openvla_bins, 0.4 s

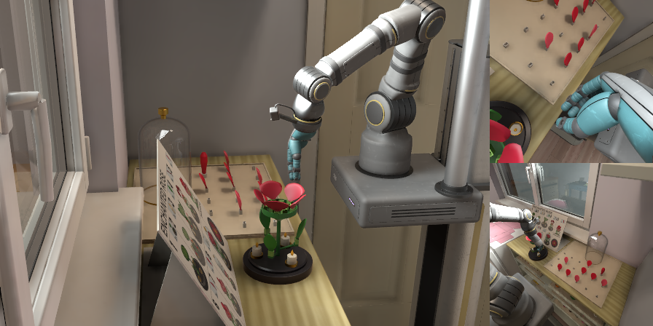R 113 27 1401, -4 100 -5, -7 5 100, 11, tips 13 27 104, 18 51 106, 3 51 105. Base. Camera 711, 1 -93 -37

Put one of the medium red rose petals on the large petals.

112 132 160 139 38 81 35 128 128 128 128 128 128 128 128 128 128 128 128
